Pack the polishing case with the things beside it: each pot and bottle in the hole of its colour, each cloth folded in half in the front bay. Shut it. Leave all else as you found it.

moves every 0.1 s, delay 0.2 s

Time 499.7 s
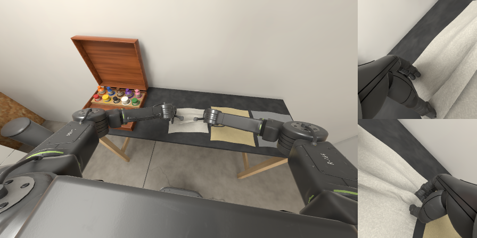C555 R543654356500600500516500599009t514533602i518547603m503561604r490551602l477553592e592579287 L493653363500600502484502401063t513506605i518432606m503429605r489432602l477431592e426585305 E508555

Lr500501500
L500501500t500495501
L500499500i500499500
L500495500t500495501
L500489499t500496501
L500485497t500494500i500491500m500492500r500488500l500494500
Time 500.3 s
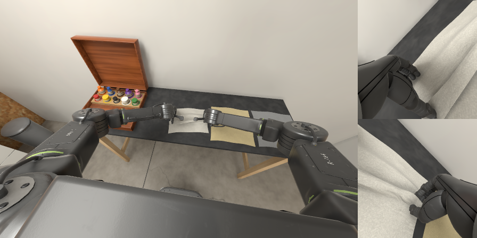C555 R543654355500600500516500599008t514533602i518547603m503561604r490551602l477553592e592579287 L493653363500600502484502401065t513507604i518430605m503429605r490434602l477432592e426585305 E508555

L500484493l500490499
L500485489r500489500
L500488486
L500490485l500498499
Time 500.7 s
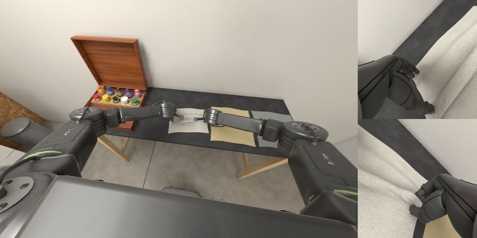C555 R543654355500600500516500599008t514533602i518547603m503561604r490551602l477553592e592579287 L493649362500600503484503401065t513500605i518422605m503422605r489423602l477424591e424583305 E508555

L500492486t500501500l500498499
L500493488l500498499
L500495490
L500497493499500499500
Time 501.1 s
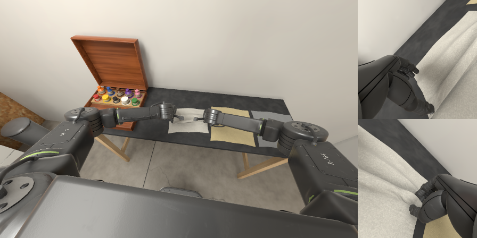C555 R543654355500600500516500599008t514533602i518547603m503561604r490551602l477553592e592579287 L493646358500600503484503401067t513500604i518421605m503421605r489420603l477421590e422583304 E508555

L500498496
hold
L500499499500500500500
hold
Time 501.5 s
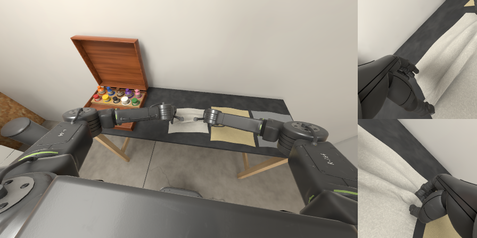C555 R543654355500600500516500599008t514533602i518547603m503561604r490551602l477553592e592579287 L493645356501600503484503401067t513501604i518421605m503421605r489420603l477420589e421583304 E508555

hold
L500500498t500497500i500504500m500503500r500502500l500509502
L500501497t500491500i500510500m500508500r500507500l500511502
L500502495501500500500t500488500i500513500m500512500r500511500l500510502
L500503494t500488500i500506500m500511500r500511500l500506500
L500504492t500496500i500505500m500505500r500505500l500503500
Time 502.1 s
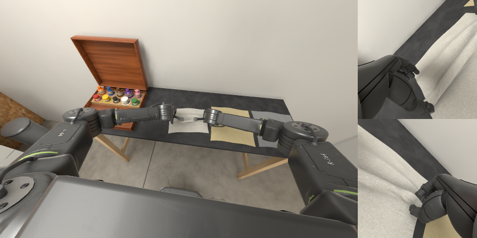C555 R543654355500600500516500599008t514533602i518547603m503561604r490551602l477553592e592579287 L493645356501600503484503401060t513498604i518426605m503424605r489423603l477428591e420583304 E508555

L500505492501500500500t500496500m500503500r500504500
L500506492
L500507493t500499500
L501507494t500498500i500502500m500501500
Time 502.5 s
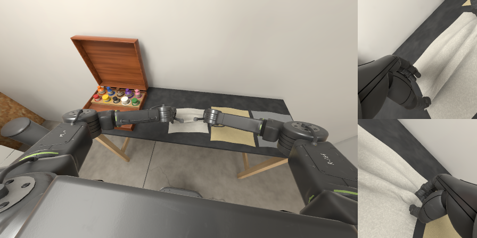C555 R543654355500600500516500599008t514533602i518547603m503561604r490551602l477553592e592579287 L493646354501600504484504401041t513488605i518435605m503434605r489433603l477433592e420584303 E508555

L501508495501500500500t500499500i500501500
L501508497i500499500e503502501
L500509498i500499500
L500508499
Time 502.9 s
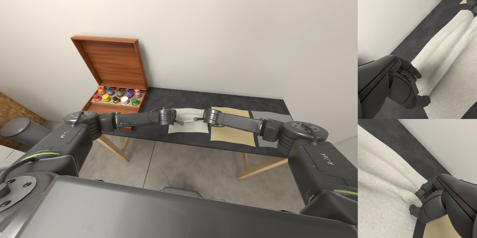C555 R543654355500600500516500599008t514533602i518547603m503561604r490551602l477553592e592579287 L493649352501600504484504401037t513486605i518436605m503436605r489435603l477433592e420585302 E508555

L500507499
L500505499
L500504499
hold
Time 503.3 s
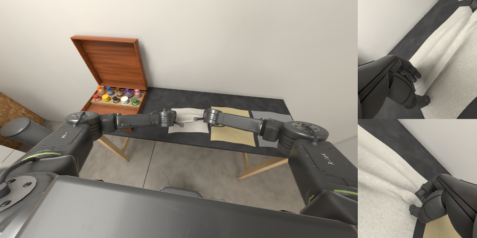C555 R543653355500600500516500599008t514533602i518547603m503561604r490551602l477553592e592579287 L493651352501600505484505401037t513486605i518435605m503436605r489435603l477433592e421585302 E508555

hold
hold
hold
hold
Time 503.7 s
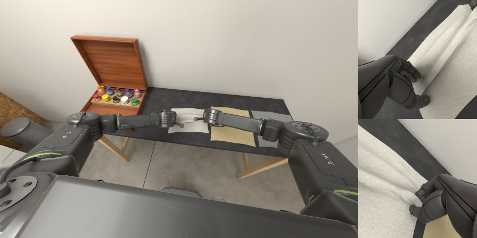C555 R543653355500600500516500599008t514533602i518547603m503561604r490551602l477553592e592579287 L493652352501600505484505401037t513486605i518435605m503436605r489435603l477433592e421586302 E508555

L500500499
L500501499
L500502499
L500502499
L500502499t500501500
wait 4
L500501500t500507500i500495500m500494500r500495500l500495500
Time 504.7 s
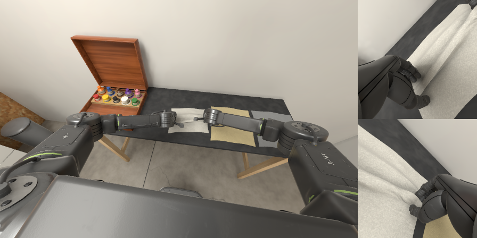C555 R543653355500600500516500599008t514533602i518547603m503561604r490551602l477553592e592579287 L493653352501600504484505401037t513485604i518435605m503436605r489435603l477433592e421586302 E508555

L500501501500500501500t500515500i500489500m500488500r500489500l500490500
L500501502t500523499i500484500m500484500r500485500l500487498
L500502502t500530496i500484500m500483500r500484499l500487495
L500502501499500500500t500531492i500486499m500486500r500486499l500490495
L501501501t501521492l500493496
